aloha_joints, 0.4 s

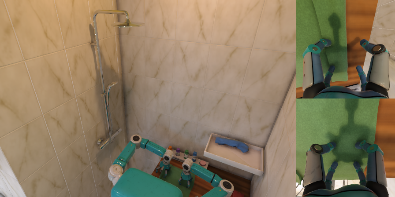R joints 75 50 -62 119 -94 95 38, 390 -152 19, 0 1 -100, -70 -71 -1, 66, tips 0 -40 123, 39 0 123, 0 39 123, -39 0 123. L joints 98 29 -82 100 -85 93 -135, 397 53 31, 0 21 -98, -70 70 15, 92, tips 0 53 123, 53 0 123, 0 -52 123, -52 0 123. Torso joints 331. Base. Camera -615 -357 1357, 77 42 -49, 47 -88 0
[1.718, 0.504, -1.425, 1.748, -1.476, 1.626, -2.360, 0.73, 0.000, 0.053, 0.123, 0.053, 0.000, 0.123, 0.000, -0.052, 0.123, -0.052, 0.000, 0.123, 1.307, 0.868, -1.078, 2.084, -1.649, 1.663, 0.665, 0.52, 0.000, -0.040, 0.123, 0.039, 0.000, 0.123, 0.000, 0.039, 0.123, -0.039, 0.000, 0.123, 0.331, 0.000, 0.000, 0.000]

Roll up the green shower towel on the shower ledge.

[1.710, 0.498, -1.432, 1.743, -1.486, 1.619, -2.361, 0.73, 0.000, 0.053, 0.123, 0.052, 0.000, 0.123, 0.000, -0.053, 0.123, -0.053, 0.000, 0.123, 1.296, 0.865, -1.088, 2.079, -1.666, 1.654, 0.659, 0.53, 0.000, -0.040, 0.123, 0.040, 0.000, 0.123, 0.000, 0.040, 0.123, -0.040, 0.000, 0.123, 0.331, 0.000, 0.000, 0.000]
